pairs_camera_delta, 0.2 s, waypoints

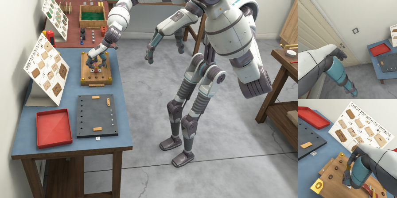R -350 -209 1767, -10 77 63, -94 13 -31, 13, tips 24 34 134, 26 78 136, 9 56 78. L 62 -169 980, -10 76 64, 86 -26 44, 119, tips 21 14 152, 30 -130 154, 6 -130 154. Base. Camera 1906, 10 -76 -64

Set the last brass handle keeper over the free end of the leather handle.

R: position x=-8 y=-13 z=+30 rotation rx=+0.0 ry=+4.8 rz=+4.4 grip=-13 thumb thumb_x=+0 thumb_y=+7 thumb_z=-3 index index_x=+1 index_y=-8 index_z=-3 middle middle_x=+0 middle_y=+0 middle_z=+0 | L: position x=+0 y=+0 z=+0 rotation rx=+0.0 ry=+0.0 rz=+0.0
